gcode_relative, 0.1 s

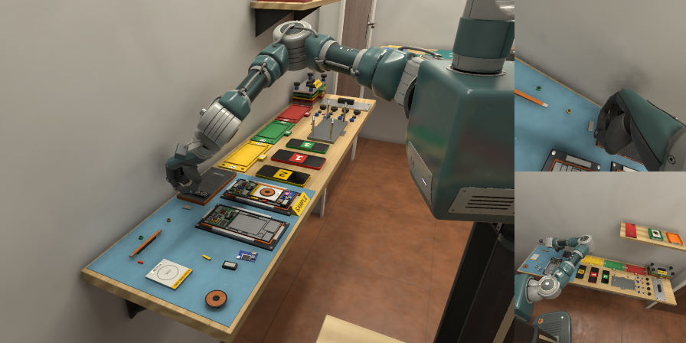R 579 -150 849, 0 -1 -100, 90 -43 1, 0, tips 18 41 104, 19 51 106, 7 43 72, -10 40 64, -21 39 58. Base. Camera 332 595 1325, 8 -87 -48, -100 -9 0

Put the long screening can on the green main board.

G91 G1 X0.0 Y0.0 Z0.0 A0.1 B0.1 C0.5 S0.5
M100 (thumb) 0.2 -2.1 1.3
M100 (index) 0.2 2.0 1.2
